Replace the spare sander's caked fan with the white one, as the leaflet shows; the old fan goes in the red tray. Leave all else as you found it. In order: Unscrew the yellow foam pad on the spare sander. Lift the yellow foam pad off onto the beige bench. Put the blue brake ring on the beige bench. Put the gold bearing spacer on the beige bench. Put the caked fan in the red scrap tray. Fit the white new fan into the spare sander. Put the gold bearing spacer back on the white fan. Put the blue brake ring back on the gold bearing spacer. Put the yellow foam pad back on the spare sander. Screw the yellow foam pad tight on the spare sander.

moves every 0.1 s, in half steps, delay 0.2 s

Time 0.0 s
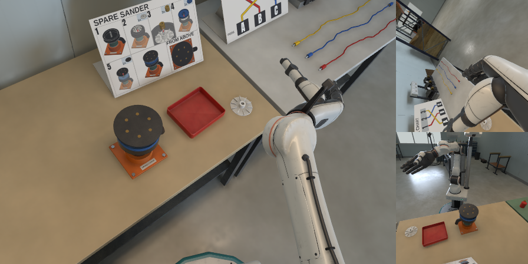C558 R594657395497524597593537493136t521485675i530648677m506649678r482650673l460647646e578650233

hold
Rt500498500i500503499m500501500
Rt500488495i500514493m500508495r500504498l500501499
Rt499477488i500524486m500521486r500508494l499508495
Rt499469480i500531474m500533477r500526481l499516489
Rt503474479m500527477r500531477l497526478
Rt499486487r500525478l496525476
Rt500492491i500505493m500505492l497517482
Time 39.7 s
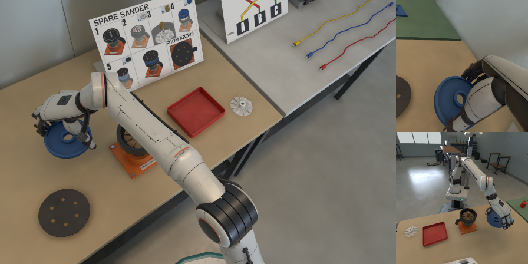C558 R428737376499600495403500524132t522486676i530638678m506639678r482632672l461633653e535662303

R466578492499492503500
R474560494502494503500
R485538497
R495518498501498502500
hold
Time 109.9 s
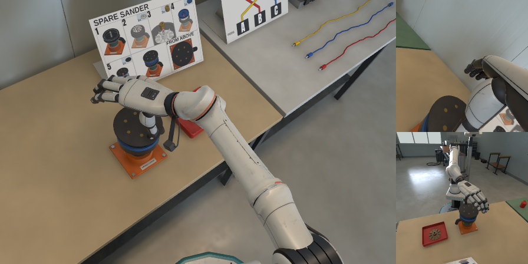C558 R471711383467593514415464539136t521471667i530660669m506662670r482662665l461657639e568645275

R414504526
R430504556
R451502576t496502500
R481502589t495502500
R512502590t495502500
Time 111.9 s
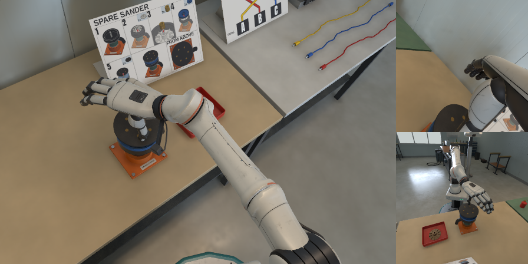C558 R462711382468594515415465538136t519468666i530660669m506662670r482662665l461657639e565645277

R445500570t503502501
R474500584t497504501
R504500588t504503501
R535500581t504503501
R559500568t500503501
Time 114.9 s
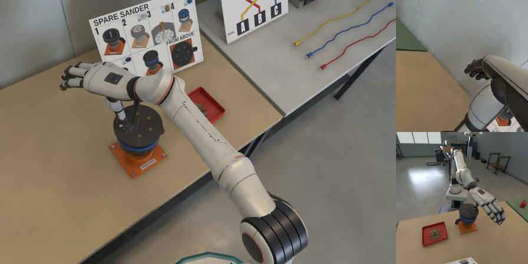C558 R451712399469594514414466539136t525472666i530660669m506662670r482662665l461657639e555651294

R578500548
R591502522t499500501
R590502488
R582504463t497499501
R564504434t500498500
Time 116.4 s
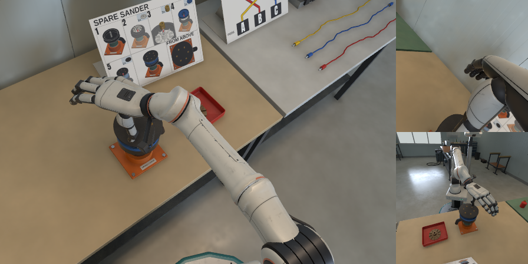C558 R456712385469594514414466539136t526468666i530660669m506662670r482662665l461657639e562647282

R490502588t500503501
R524502587t498503500
R551502574
R574502553t498502500
R586502527t497501501
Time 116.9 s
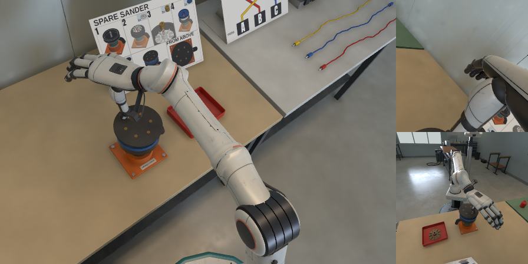C558 R456712406468594514415465539136t530471667i530660669m506662670r482662665l461657639e555653298

R592504496
R585504468
R567506439t495499500
R545508421t493498499
R514508411t493497498
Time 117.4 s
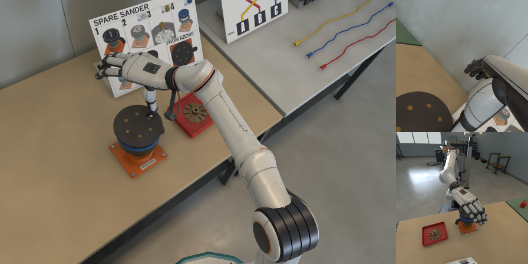C558 R476711403466593515416463539136t529474669i530660669m506662670r482662665l461657639e564648289

R485508409t493495498
R455508424t497494497
R434506441t500493498
R436506465t505494498
R449504483t507499500
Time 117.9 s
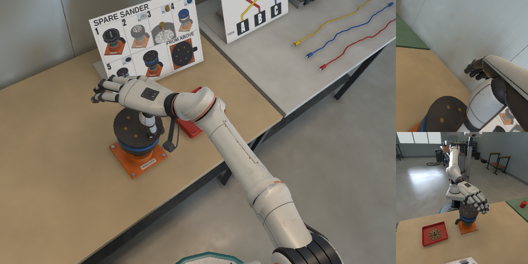C558 R470712383467593515415464538136t518470666i530660669m506662670r482662665l461657639e568645275

R471504493t502501500
Rt504502500
R496502498
Rt498503500
R499500498t503502501
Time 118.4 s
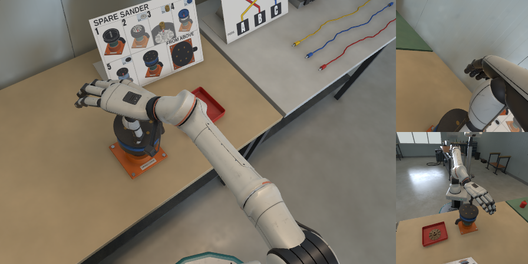C558 R463712381468594515415465538136t521468666i530660669m506662670r482662665l461657639e566645276

R502488499t497503501
R505476502501496502500
R515480503500486496500t503501501
R526494506498478488500t504501501
R531506510496472484500t502501501
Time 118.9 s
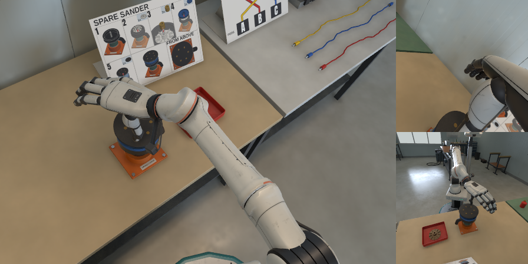C558 R464709381468594513413465534136t520471667i530660669m506662670r482662665l461657639e566645277

R533508509496470484500
R534510508495470482500
R533510506495472482500t499500500
R533510506494472481500
R534510508492472482500
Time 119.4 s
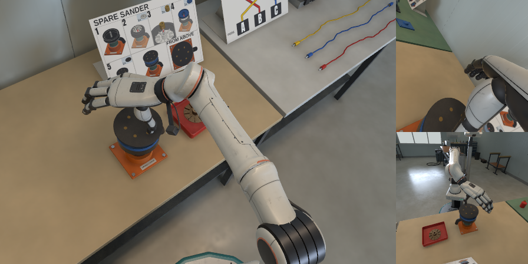C558 R473712383480598504403480510136t522472668i530660669m506662670r482662665l461657639e562648288

R534510508494472481500
R533512506495472482500
R528514505496474484500
R526518506494478485500
R517526502496486489500
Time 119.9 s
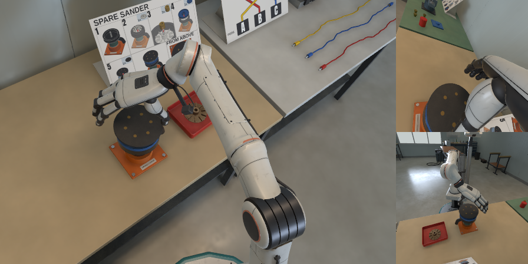C558 R482715384495600497401495484136t521473668i530660669m506662670r482662665l461657639e557654301

R510534501499492494500t500502502i500498502m500497502r500497502l500498501
R505534497t500502501i500499500m500499500r500496503
R503528498t500506502i500497501m500498500r500497502
R503516498t500501501i500499500m499500500
Rt500504502i500498502m500499501
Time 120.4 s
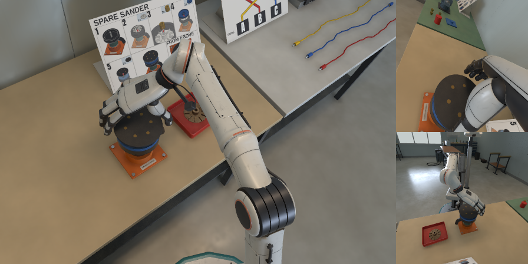C558 R484723385501600495403500477136t521475669i530659670m506660671r483659668l462651643e555656305

R502498499t500508502i500495502m500497501
Rt500500501i500500501m500499501r500498501l499495503
Rt500502503i500496503m500494504r500492505l499491506
Rt500495499i500492505m500490506r500488505l499490506
Rt500497498i500488506m500489505r500488503l499496502
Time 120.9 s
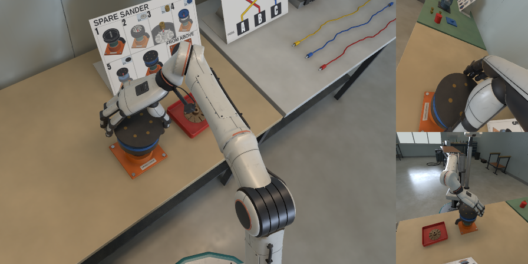C558 R484724385501600495403500477136t521478672i530657672m505657673r483656669l461644648e555656305

Ri500488503m500489502r500489501
Ri500501500m500490501r500495500l500499501
Rm500495500r500494500l500500501
Rt500503501i500495502m500500501r500497500
Rt500508503i500489503m500499501
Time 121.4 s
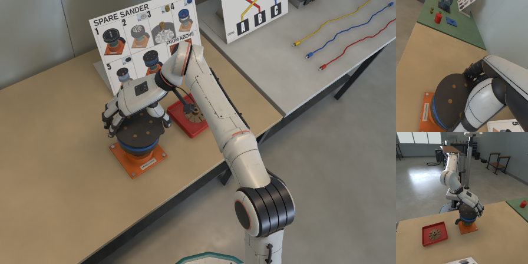C558 R484724384501600495403500477136t521475670i530650676m506643678r483641672l460639650e555656305

Rt500513504i500487504m500497501r500497501
Rt500512503i500488503m500496500
Ri499487503m500495500
R504500500500504500500i499485503
R502498499498520501500
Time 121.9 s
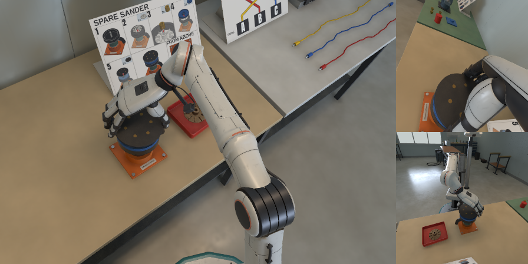C558 R484724385501600495403500477136t522482673i530647677m506644678r482640673l460639650e555656305

R502498499498536501500i499487503
R502498499501544502500
R502498499501546502500
R502498499501548502500
R502498499504548502500
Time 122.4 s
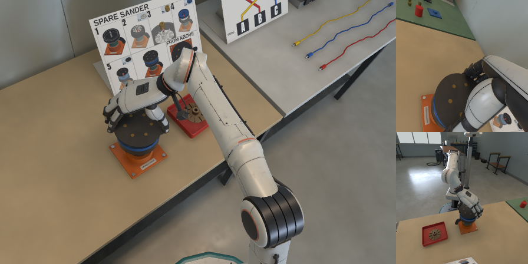C558 R484724385501600494400501507136t520483673i531646677m506643678r482640673l460639650e558652297

R501498502504550502500t506508502
R500496504503552501500t512507502i494488502
R501496506501554502500t516508503r499496501
R502496503504552502500
R504496502504536502500
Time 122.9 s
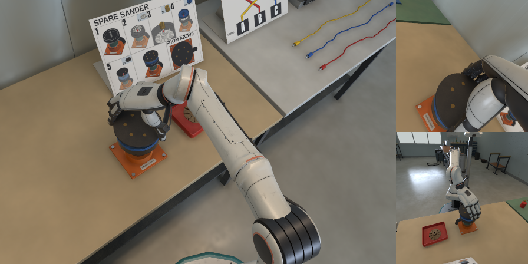C558 R483725385498600494411501545136t519482673i533644677m506642678r482640673l460639650e562648287

hold
hold
R507496505503510501500t503508501i494490502r501498500
hold
hold
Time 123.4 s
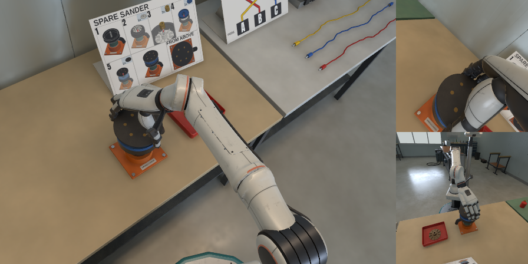C558 R482725384497600494417501555136t523483673i533644677m507643678r482641673l460639650e563647283

R507494505503514501500t502505501i496492502m499496500
R507494505503516501500t501501501i498497501m500499500r500499500
R507494505503518501500t501499500i500501500m500501500r499500500
R507496505501518502500t502499499r499501500l500502499
R506496503500516500500t502499499i499501500m499501500r500502500l500503498
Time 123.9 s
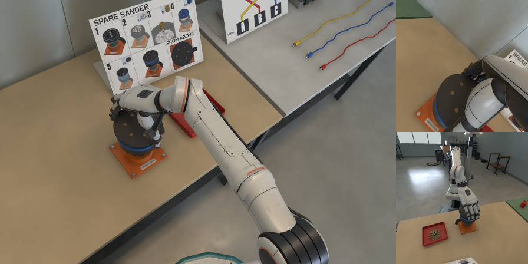C558 R482725385497600495420501559136t521481673i534646677m507644678r483642673l460639650e563647282

R504494500502514499500t501498498i499499501m499502500r500503500l500503498
R503482498t500494496i499504499m499507498r500508500l500507496
R504466495t504489493i497515491m499518491r500515494l500514492
R508442493502498503500t502490495i496516490m499517490l500514492
R511426487503494505500t496496498i498509494m500510495r500510494l500509494
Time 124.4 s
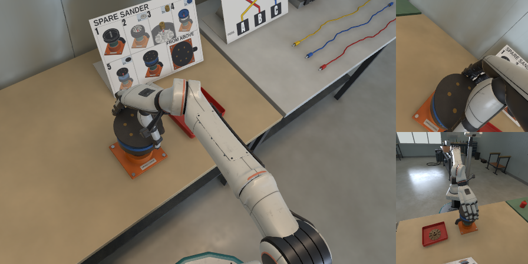C558 R483721385497600496425500566136t524474668i532653675m506653675r482651672l460648645e564646280

R521418472510488510500t496501501i499501499m500501500r500505497l500504497
R532424459513484515500t494504502
R540426452515480519500i500498501m500498501
R540430452515480519500t502501500
R537434456514480517500t502500500
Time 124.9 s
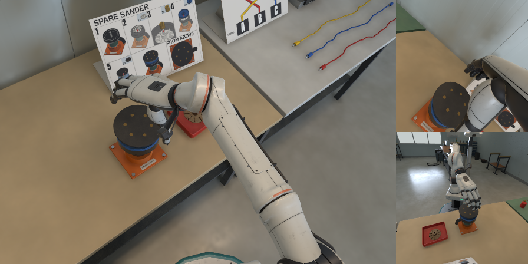C558 R488701378485599505419485556136t519472668i530661669m506662671r482662665l460658638e572644267

R533442461512482514500
R524456470509486511500
R517472481504490507500
R509488492
hold
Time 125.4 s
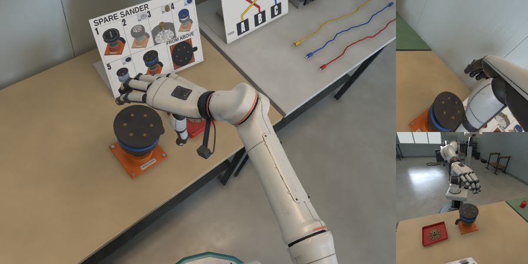C558 R495687369472595514415468541136t521473668i530661670m506662671r482662665l460658638e577645254

hold
hold
hold
hold
hold
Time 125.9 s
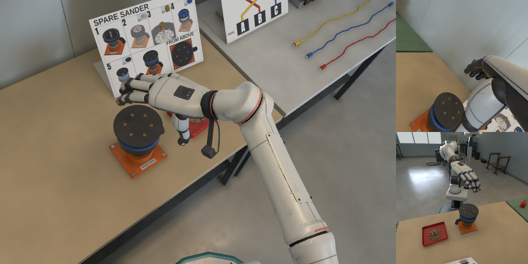C558 R495687369472595513414469541136t521473668i530661670m506662671r482662665l460658638e576645254

hold
hold
hold
hold
hold
